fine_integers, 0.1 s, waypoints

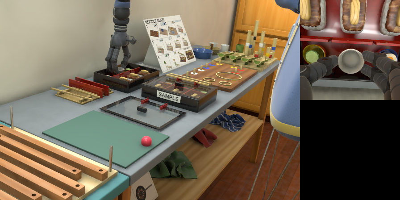R 883 -418 60, 0 0 -100, 20 98 0, 45, tips 0 -34 177, 15 33 178, -15 33 178. Camera 196 1080 520, 30 -89 -35, -93 -35 8
88303,-41830,6035,-3202,-31232,37,4455,0,-3444,17690,1517,3269,17816,-1517,3252,17781

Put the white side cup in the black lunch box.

88220,-41742,3825,-3199,-31250,32,3067,0,-3344,17690,1517,3169,17816,-1517,3152,17781
